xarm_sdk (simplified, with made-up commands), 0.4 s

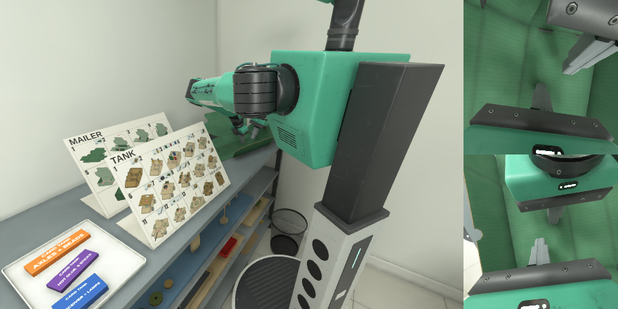R 651 -126 48, -3 36 -93, 97 24 6, 0. L 676 -66 17, 9 -33 -94, -97 -23 -1, 0. Base. Camera -410 548 547, 80 -40 -45, -43 -90 3
right.set_servo_cartesian([651.4, -126.2, 47.6, 176.4, -20.7, 105.3])
right.set_gripper_position(0)
left.set_servo_cartesian([676.3, -66.3, 17.2, -179.3, -20.0, -77.0])
left.set_gripper_position(0)
base.move(0.0, 0.0, 0.0)

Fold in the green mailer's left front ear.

right.set_servo_cartesian([649.0, -121.7, 14.2, 176.4, -20.8, 105.8])
right.set_gripper_position(1)
left.set_servo_cartesian([674.5, -67.3, 0.3, -179.7, -19.8, -76.9])
base.move(0.0, 0.1, 0.0)
